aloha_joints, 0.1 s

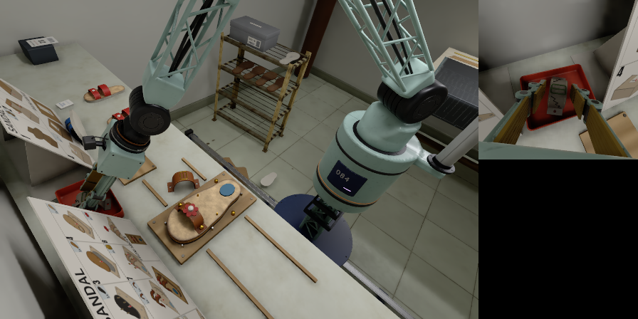R joints 29 49 102 -1 -7 1, 889 -468 61, 50 -27 -82, -48 -88 0, 60. Torso joints 154. Camera 944 53 693, -56 -40 -72, -69 71 15
[0.500, 0.861, 1.786, -0.010, -0.115, 0.009, 0.34, 0.154]

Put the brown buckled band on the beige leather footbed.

[0.500, 0.808, 1.819, -0.009, -0.094, 0.009, 0.34, 0.155]
